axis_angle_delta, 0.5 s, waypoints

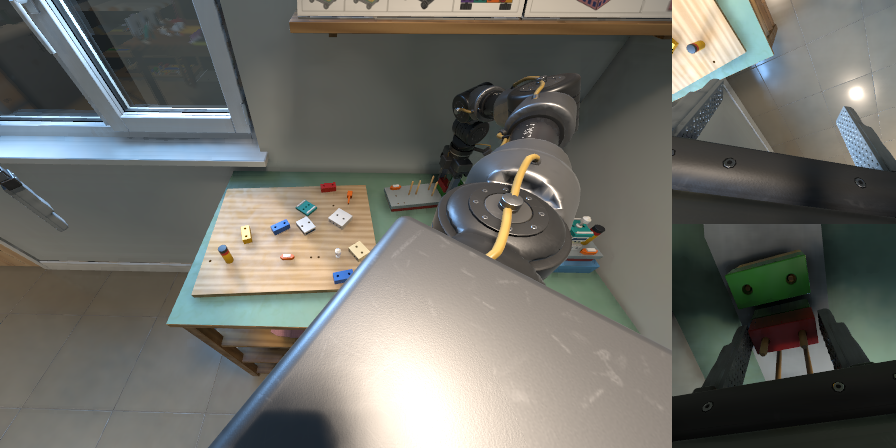R 209 -825 74, 0 0 -100, -71 70 0, 63. L 517 57 411, 0 0 -100, 0 100 0, 110. Base. Head -52 50. Camera 97 -61 662, 39 -50 -77, -79 -62 0

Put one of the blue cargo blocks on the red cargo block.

right position: 0.1 0.0 1.8; rotation: -0.49 0.76 -0.41 0.1; gripper: 7.6
left position: 0.0 0.0 0.0
